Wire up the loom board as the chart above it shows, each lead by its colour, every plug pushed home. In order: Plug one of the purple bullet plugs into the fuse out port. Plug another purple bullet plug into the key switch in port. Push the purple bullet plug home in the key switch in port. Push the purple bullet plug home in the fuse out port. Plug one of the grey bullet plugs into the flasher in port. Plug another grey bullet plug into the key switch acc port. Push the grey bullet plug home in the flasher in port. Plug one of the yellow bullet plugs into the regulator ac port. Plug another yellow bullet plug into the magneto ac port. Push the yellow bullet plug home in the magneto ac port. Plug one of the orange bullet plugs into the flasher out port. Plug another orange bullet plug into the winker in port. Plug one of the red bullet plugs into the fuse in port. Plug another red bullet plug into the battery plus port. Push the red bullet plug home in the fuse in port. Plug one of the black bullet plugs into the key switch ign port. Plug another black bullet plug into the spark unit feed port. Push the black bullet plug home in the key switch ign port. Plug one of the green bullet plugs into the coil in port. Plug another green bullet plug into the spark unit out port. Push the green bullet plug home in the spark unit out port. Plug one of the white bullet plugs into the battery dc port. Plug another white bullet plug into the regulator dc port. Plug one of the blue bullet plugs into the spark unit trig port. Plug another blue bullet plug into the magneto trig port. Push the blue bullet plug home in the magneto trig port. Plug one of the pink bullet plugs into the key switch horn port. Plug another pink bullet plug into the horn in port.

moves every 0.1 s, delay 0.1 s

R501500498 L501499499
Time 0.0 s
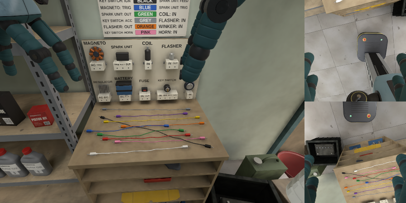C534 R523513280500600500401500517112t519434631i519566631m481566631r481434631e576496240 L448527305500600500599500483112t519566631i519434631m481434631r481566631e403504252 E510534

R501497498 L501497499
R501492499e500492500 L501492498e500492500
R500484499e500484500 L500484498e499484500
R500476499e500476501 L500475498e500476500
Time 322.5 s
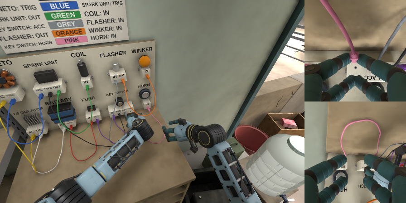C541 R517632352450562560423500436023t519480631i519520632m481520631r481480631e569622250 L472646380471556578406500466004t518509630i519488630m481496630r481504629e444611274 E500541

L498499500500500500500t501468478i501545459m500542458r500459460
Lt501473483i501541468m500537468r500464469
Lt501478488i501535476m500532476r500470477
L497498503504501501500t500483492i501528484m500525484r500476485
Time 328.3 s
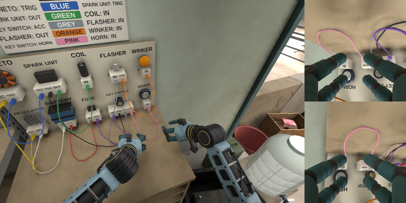C541 R517632352450562560423500436023t519480631i519520632m481520631r481480631e569622250 L478632338500562579400500500023t519519631i519480631m481481631r481519631e421621249 E500541

hold
hold
hold
hold
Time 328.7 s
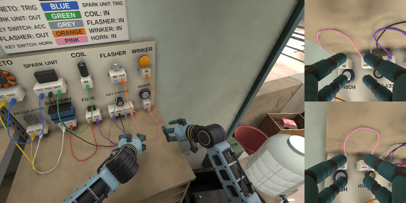C541 R517632352450562560423500436023t519480631i519520632m481520631r481480631e570622250 L478632338500562579400500500023t519519631i519480631m481481631r481519631e421621249 E500541

hold
hold
hold
hold
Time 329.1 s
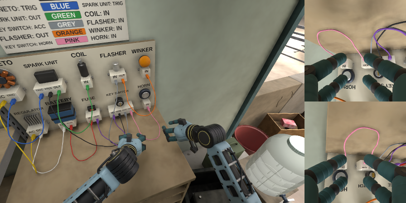C541 R517632352450562560423500436023t519480631i519520632m481520631r481480631e570622250 L478632338500562579400500500023t519519631i519480631m481481631r481519631e421621249 E500541

done
